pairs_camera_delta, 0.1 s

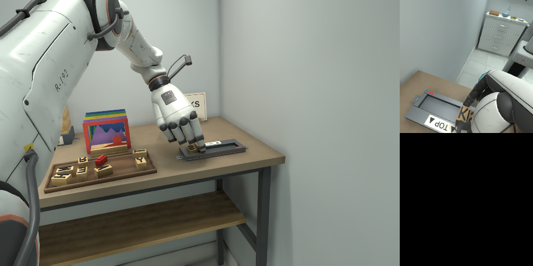R -4 29 829, 37 78 50, 30 41 -86, 19, tips 21 39 176, 22 95 178, 10 64 88, -15 61 80, -31 59 72. Camera 1125, -4 -95 -31

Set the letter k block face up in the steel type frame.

position x=+1 y=+2 z=-1 rotation rx=-1.8 ry=+0.2 rz=-0.5 grip=-15 thumb thumb_x=+1 thumb_y=+14 thumb_z=-3 index index_x=+2 index_y=-14 index_z=-3 middle middle_x=+0 middle_y=+0 middle_z=+0 ring ring_x=+0 ring_y=+0 ring_z=+0 little little_x=+1 little_y=+0 little_z=+0
